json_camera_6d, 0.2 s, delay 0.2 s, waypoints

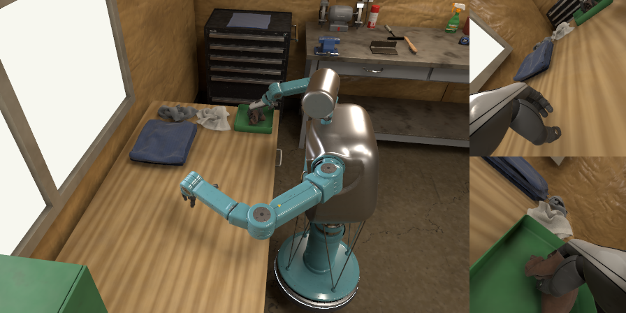R 116 -209 2033, 0 77 63, -93 -23 28, 17, tips 15 31 125, 21 62 125, 5 63 125. L -182 181 1463, 0 77 64, 44 57 -69, 31, tips 15 -24 124, 21 -70 125, 4 -70 125. Base. Camera 1979, 1 -77 -64
{"right": {"position": [0.116, -0.209, 2.033], "rotation": [-0.360, 0.591, -0.722, -0.933, -0.225, 0.281], "gripper": 0.017, "thumb": [0.015, 0.031, 0.125], "index": [0.021, 0.062, 0.125], "middle": [0.005, 0.063, 0.125]}, "left": {"position": [-0.182, 0.181, 1.463], "rotation": [0.896, -0.281, 0.343, 0.443, 0.575, -0.688], "gripper": 0.031, "thumb": [0.015, -0.024, 0.124], "index": [0.021, -0.070, 0.125], "middle": [0.004, -0.070, 0.125]}, "base": [0.000, 0.000, 0.000]}

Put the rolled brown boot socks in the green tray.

{"right": {"position": [0.112, -0.212, 2.033], "rotation": [-0.352, 0.590, -0.726, -0.933, -0.161, 0.322], "gripper": 0.037, "thumb": [0.015, 0.021, 0.124], "index": [0.021, 0.077, 0.125], "middle": [0.004, 0.072, 0.125]}, "left": {"position": [-0.182, 0.181, 1.463], "rotation": [0.896, -0.281, 0.343, 0.443, 0.575, -0.688], "gripper": 0.031, "thumb": [0.015, -0.024, 0.124], "index": [0.021, -0.070, 0.125], "middle": [0.004, -0.069, 0.125]}, "base": [-0.001, 0.000, 0.000]}
